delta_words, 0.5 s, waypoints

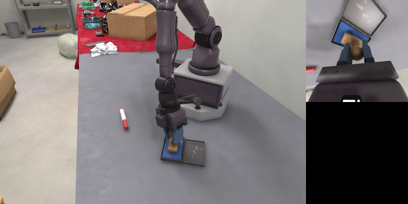R 68 486 536, 18 97 -16, 53 -24 -81, 29. Camera 1254, 0 55 84, 100 0 0

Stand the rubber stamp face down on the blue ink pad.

R down 4 tipaway 0 open 28
